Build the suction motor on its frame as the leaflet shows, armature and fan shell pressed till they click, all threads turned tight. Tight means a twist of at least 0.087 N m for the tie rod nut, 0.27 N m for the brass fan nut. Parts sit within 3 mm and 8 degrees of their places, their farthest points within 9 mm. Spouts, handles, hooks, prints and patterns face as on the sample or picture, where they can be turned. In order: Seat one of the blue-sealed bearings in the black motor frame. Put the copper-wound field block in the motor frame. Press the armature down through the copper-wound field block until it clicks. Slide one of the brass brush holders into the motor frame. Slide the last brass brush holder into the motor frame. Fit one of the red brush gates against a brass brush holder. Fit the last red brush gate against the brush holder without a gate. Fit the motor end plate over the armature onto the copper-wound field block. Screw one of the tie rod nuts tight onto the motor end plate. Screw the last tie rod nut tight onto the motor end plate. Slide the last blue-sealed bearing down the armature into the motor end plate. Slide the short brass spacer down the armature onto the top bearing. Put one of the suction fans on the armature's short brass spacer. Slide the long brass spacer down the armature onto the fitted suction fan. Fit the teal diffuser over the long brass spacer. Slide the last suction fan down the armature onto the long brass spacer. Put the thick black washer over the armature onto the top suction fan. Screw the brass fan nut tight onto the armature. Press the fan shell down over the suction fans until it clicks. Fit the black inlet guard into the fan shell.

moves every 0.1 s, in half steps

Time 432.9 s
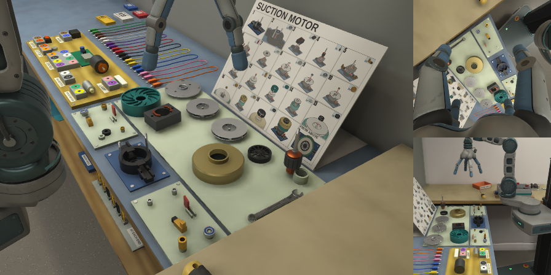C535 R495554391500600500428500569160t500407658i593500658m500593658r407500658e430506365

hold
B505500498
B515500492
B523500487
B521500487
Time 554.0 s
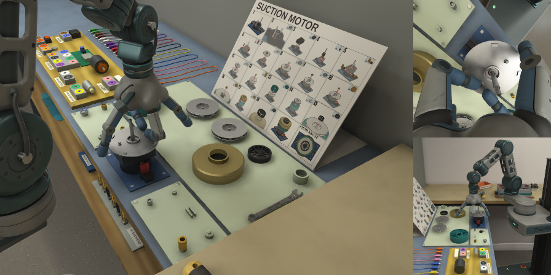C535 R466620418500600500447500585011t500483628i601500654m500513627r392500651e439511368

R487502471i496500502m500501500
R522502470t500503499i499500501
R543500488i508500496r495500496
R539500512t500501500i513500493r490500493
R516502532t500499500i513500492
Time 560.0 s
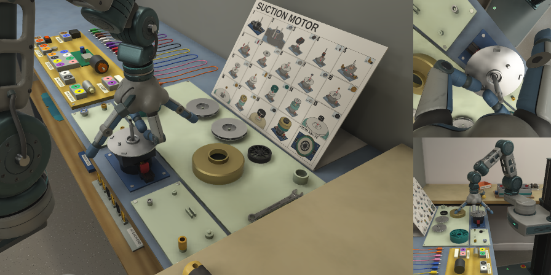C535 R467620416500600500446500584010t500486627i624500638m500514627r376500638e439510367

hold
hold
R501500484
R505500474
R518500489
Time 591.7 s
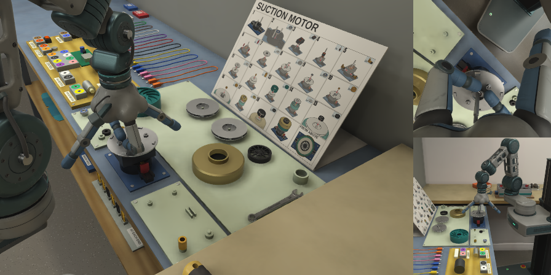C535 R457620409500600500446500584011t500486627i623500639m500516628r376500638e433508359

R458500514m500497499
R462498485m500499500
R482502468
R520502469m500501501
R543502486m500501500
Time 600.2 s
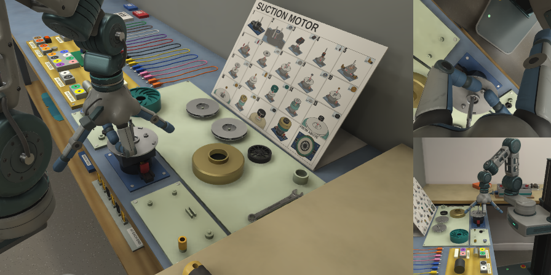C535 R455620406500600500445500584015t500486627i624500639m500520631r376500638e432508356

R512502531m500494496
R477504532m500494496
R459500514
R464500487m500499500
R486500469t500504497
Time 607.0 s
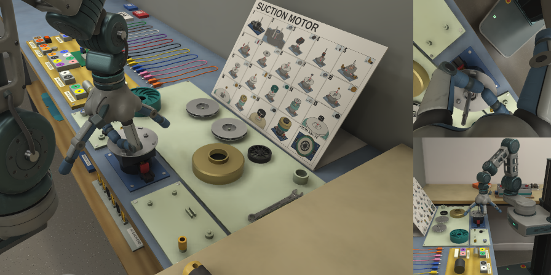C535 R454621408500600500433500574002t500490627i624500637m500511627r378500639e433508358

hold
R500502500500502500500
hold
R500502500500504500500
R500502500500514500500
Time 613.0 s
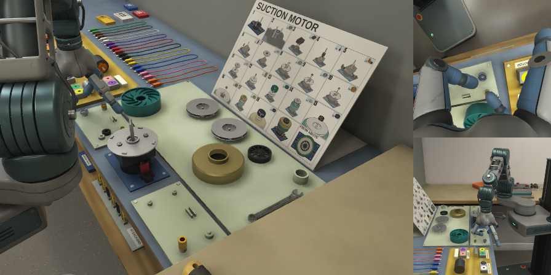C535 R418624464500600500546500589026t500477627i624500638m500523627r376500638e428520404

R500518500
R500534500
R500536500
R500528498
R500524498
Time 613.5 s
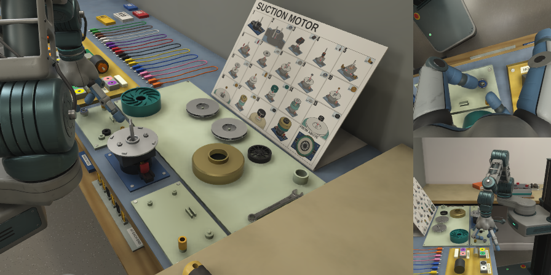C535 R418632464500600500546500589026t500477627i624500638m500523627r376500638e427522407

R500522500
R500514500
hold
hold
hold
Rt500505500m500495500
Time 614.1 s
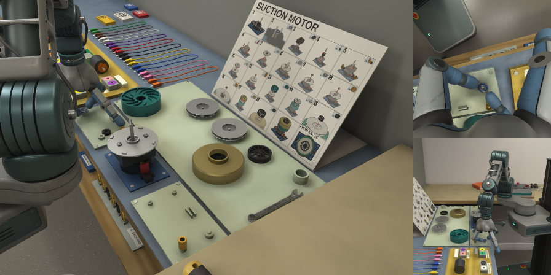C535 R418634464500600500546500589026t500477627i624500638m500523627r376500638e427523408

hold
hold
Rt500505500m500495500
Rt500505500m500495500
hold
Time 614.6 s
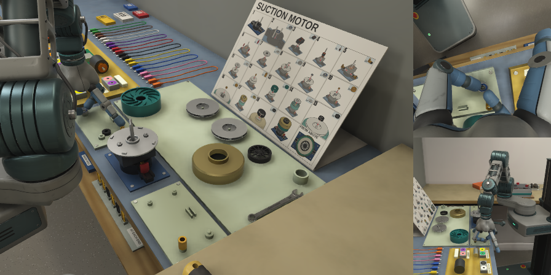C535 R418634464500600500546500589013t500485628i624500638m500516628r376500638e427523408

Rt500500499m500499500
Rt500503497i499500501m500495496r502500501
Rt500505494i497500503m500491491r505500504
Rt500507493i494500505m500489489r507500506
Ri493500505r507500505
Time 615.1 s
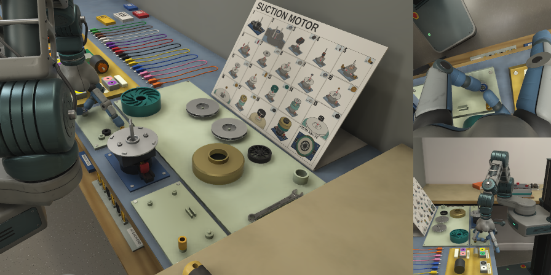C535 R418634464500600500546500589013t500484627i620500641m500516628r381500642e427523408

Ri493500505r507500505
Rt500507494i493500505m500488489r507500505
Ri494500504r507500505
Ri494500504r507500505
R498500502i494500504r507500505
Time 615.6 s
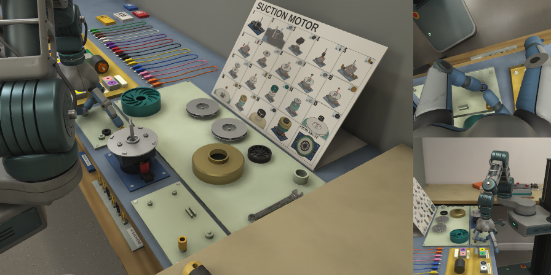C535 R418634464501600499546500589013t500485627i611500647m500516628r383500644e427523409

R498486502
R500472498i495500503r507500505
R508460489i495500503r507500505
R518454479r507500504
R534452462i496500503r507500504
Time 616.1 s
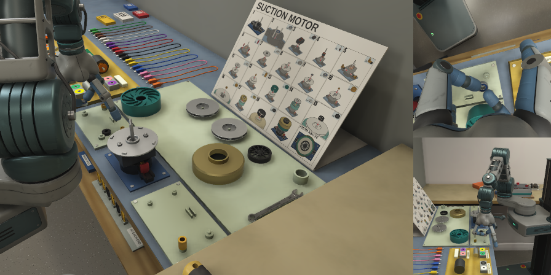C535 R420626462500600500546500589013t500485627i605500651m500516628r392500650e428520403

R548452442i496500502r508500504
R558452430i496500503
R562452424i495500503r505500503
R564454423
R564458423r503500502
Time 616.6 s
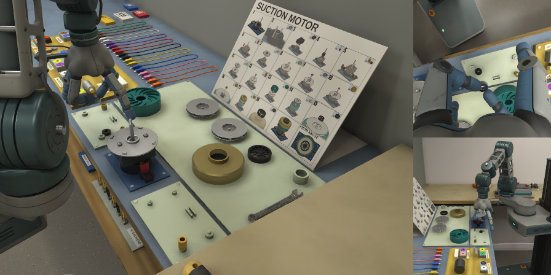C535 R436612442500600501546500589013t500485627i599500655m500516628r401500655e433512381

R566462421
R567466419
R567470417
R567474419
R563476427
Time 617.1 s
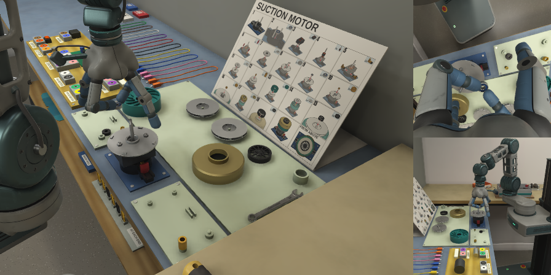C535 R454604420500600500546500589013t500485627i598500656m500516628r402500656e433508360

R555482435
R537498456
R519514477
R505514493
hold
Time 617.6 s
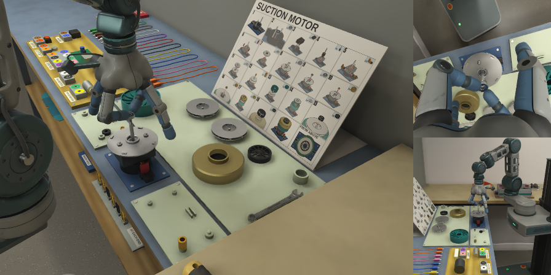C535 R460605412500600500546500589013t500485627i598500656m500516628r402500656e431508354

R500500500
hold
hold
Rt500507495i499500500m500488487
R502502502
R502508502
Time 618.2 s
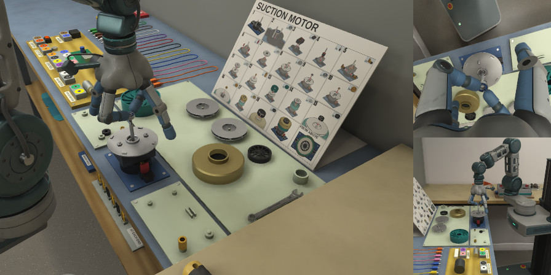C535 R461605412500600500546500589013t500484628i597500656m500516627r402500656e432508355

R500510500
R500510500m500489490
R500510500
R500512500t500508492m500490493
R500500500
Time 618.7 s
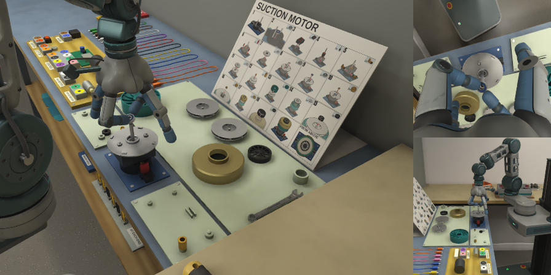C535 R461607412500600500546500589012t500483629i597500656m500514623r402500656e432508356

Rt500509491m500492497
hold
hold
Rt500510490m500493497
hold
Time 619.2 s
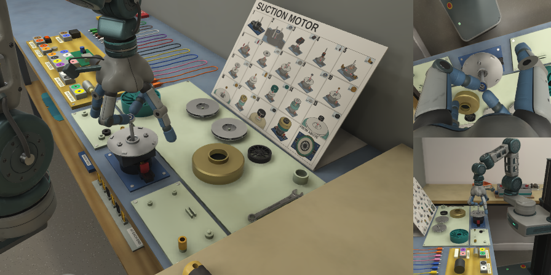C535 R461607412500600500546500589012t500483629i597500656m500514624r402500656e432508355

hold
R500498500
R500494500
hold
R500496500498500498500m500488490
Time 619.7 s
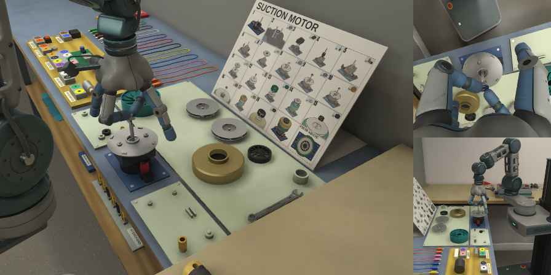C535 R461606412500600500546500589011t500488623i597500656m500518631r402500656e432508355

R500502500t500505496m500486486
R498508500t500502500m500485483
R500512500t500500503m500485482
R500512500
R500512500
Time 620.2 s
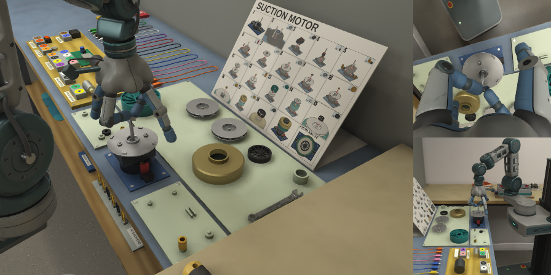C535 R461607412501600499546500589010t500489621i597500656m500518631r402500656e432508356

R500500500t500501504m500485481
hold
hold
hold
hold
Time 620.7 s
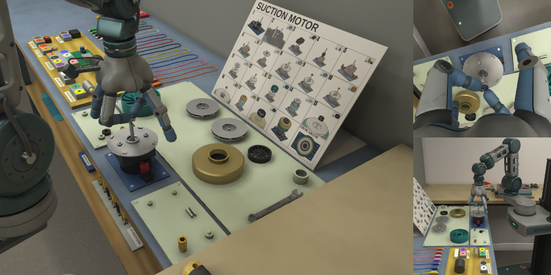C535 R461607412501600499546500589013t500485627i597500656m500517629r402500656e432508356

Rt500505497m500486483
R498500498t500507494m500488486
R498494498t500509490m500492493
R500490502502500500500t500509490m500496502
Rt500505497m500499506
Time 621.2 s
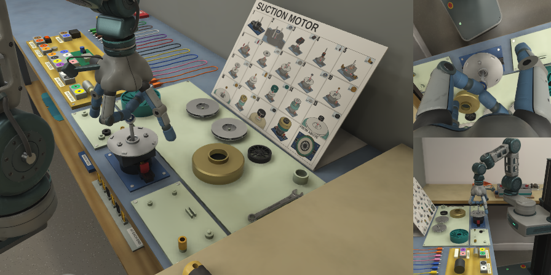C535 R461606412501600499546500589000t500490623i597500656m500505617r402500656e432508355

R500502502t500498504i507500497m500507512r493500496
Rt500502504i527500482m500502510r473500482
Rt500503502m500501507
Rt500504501m500498504r481500486
Rt500502498i507500495m500499501r494500495
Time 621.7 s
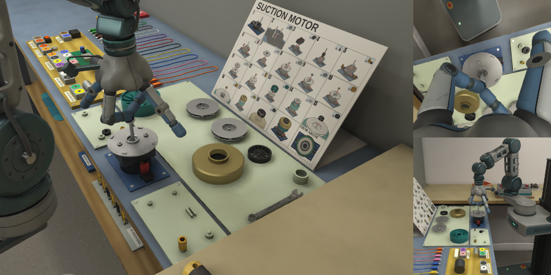C535 R461606413501600500546500589000t500492628i621500640m500507625r378500640e432508355

Rt500505495i497500503m500495497r502500502
Rt500508492i493500506m500491492r507500506
Rt500507493
Rt500505494i493500505m500493494r507500505
Rt500502496i493500505m500497497r507500505
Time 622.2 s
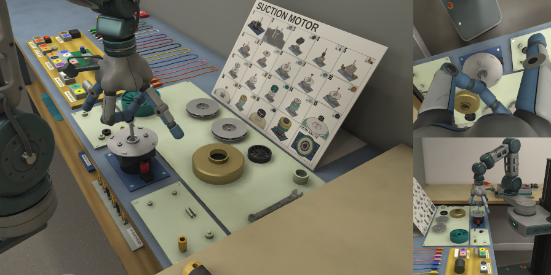C535 R460606412501600499546500589000t500493627i615500645m500506624r385500645e432508355

Rt500500498i493500505m500501500r507500505
Rt500497499i498500502m500504501r502500502
Rt500490501i506500496m500512503r495500496
Rt500484501i512500491m500518503r489500491
Rt500485501i509500493m500517503r489500490
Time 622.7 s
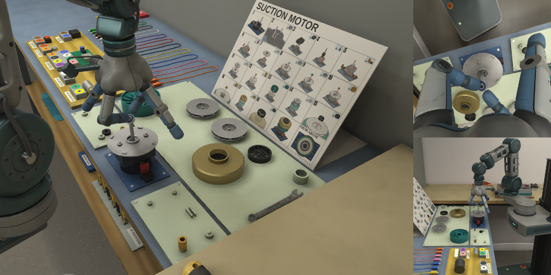C535 R460606412501600499546500589019t500480627i619500643m500518626r382500643e432508355

Rt500492500i507500494m500513503r492500493
Ri504500496m500505501
Rm500500501
hold
Rt500501500m500498500
hold
Rt500501500
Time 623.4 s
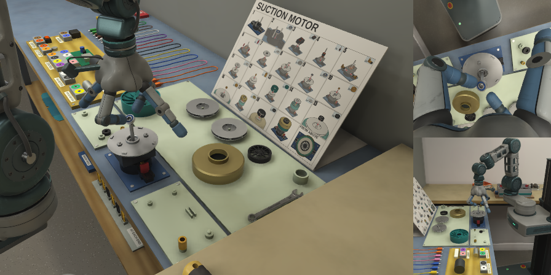C535 R460606412501600499546500589029t500476627i624500638m500524628r376500638e432508355

Rm500499500
Rt500502500m500498500
Rt500505500m500495500
R500498500m500495500
R500498500502500500500t500505500m500495500
Rt500501500m500499500
Rt500504497i497500503m500493495r503500503
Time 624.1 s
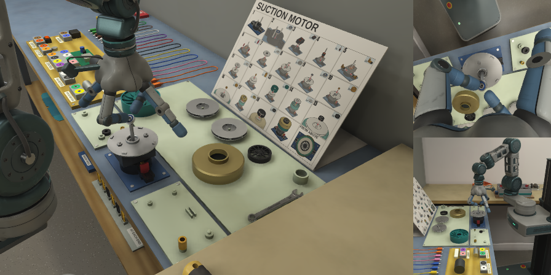C535 R460606412500600500546500589018t500482627i624500638m500519627r376500638e432508355

R500502500t500501500i500500501m500498499r501500500
R500504500t500505496i496500503m500492494r503500503
R500506498t500500501i501500499m500500501r499500499
R500506500t500504498i498500502m500494497r501500501
R500508500t500499503i500500501m500503504
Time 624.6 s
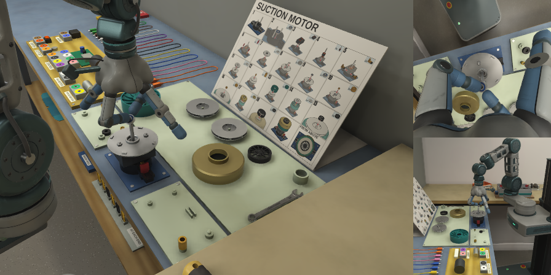C535 R461607412500600500546500589009t500485625i622500640m500513624r377500640e432508355

R500508500i502500498m500503504r498500498
R500498500m500504505r498500498
R500496500
hold
Rm500500499
hold
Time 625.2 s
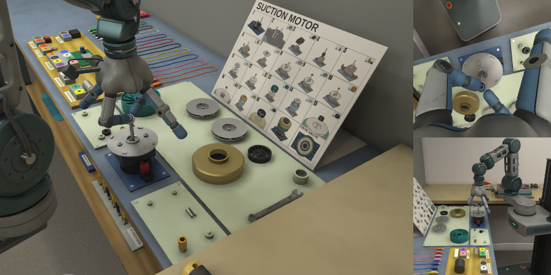C535 R461607413500600500546500589013t500484628i624500638m500516628r376500638e432508355

hold
R498492498
R496486497500500502500
R493488493
R492494490
R494498491
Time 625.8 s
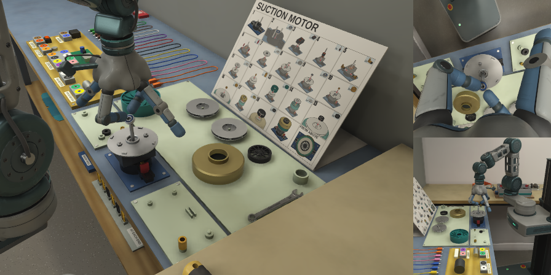C535 R459605411500600500546500589013t500484628i624500638m500516627r376500638e431508353

hold
hold
hold
R500502502
R502504502
R502506502
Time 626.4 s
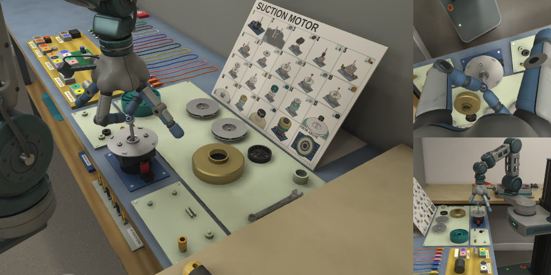C535 R459605411499600500546500589013t500484628i624500638m500516627r376500638e431508353

R501506504
R501506504m500500501
R501508504
R503508505
R504510503m500503504
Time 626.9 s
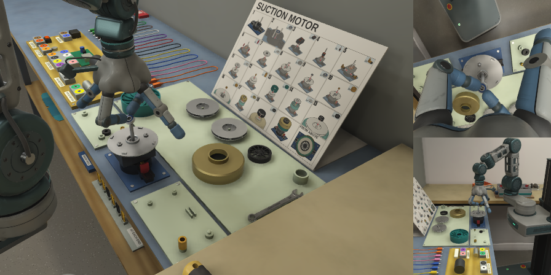C535 R460606412500600500546500589010t500484628i624500638m500513624r376500638e432508354

R504510503m500504506
R504510501m500505507
R500500500500500500500m500506508
hold
Rm500506508
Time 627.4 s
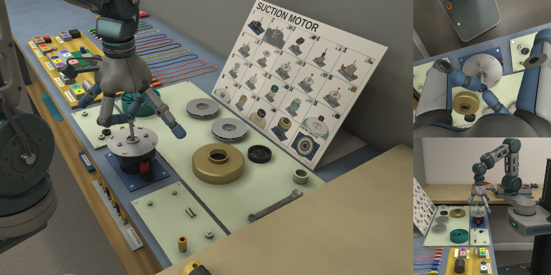C535 R460607412500600501546500589012t500484628i624500638m500515627r376500638e432508355

R500504500m500505506
Rm500504505
hold
hold
R498504498498500500500m500503503
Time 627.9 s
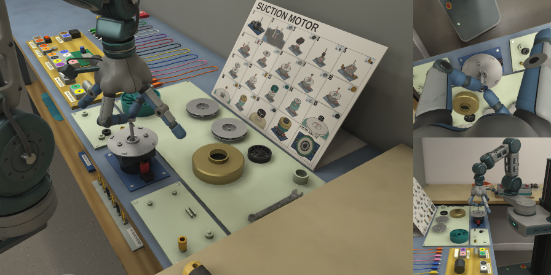C535 R460607412500600501546499589013t500484628i624500638m500517629r376500638e432508355

R497500493
R496496491
R496494491m500501502
R497492495m500499500
R500492500498500500500
